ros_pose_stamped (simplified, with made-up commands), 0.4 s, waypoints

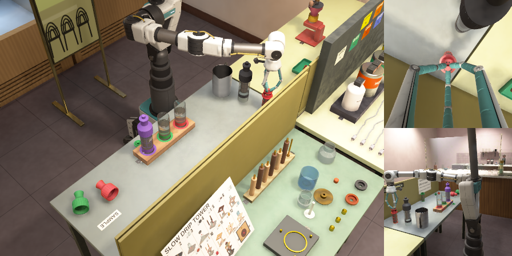R 711 90 145, 0 0 -100, 0 100 0, 8, tips 0 -10 198, 9 5 199, -10 6 199. Base. Camera 1488 -1327 1546, -46 50 -73, 74 67 -1
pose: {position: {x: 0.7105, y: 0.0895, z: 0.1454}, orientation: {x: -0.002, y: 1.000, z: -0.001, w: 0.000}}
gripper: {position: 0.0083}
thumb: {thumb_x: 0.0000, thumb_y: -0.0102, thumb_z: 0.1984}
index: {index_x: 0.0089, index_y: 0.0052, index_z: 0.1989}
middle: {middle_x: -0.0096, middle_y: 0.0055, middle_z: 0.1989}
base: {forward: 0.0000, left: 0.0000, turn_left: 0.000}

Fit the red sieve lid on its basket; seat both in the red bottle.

pose: {position: {x: 0.7101, y: 0.0899, z: 0.1318}, orientation: {x: -0.001, y: 1.000, z: -0.001, w: 0.000}}
gripper: {position: 0.0000}
thumb: {thumb_x: 0.0000, thumb_y: 0.0018, thumb_z: 0.1942}
index: {index_x: -0.0075, index_y: -0.0042, index_z: 0.1914}
middle: {middle_x: 0.0075, middle_y: -0.0040, middle_z: 0.1914}
base: {forward: 0.0000, left: 0.0001, turn_left: 0.000}
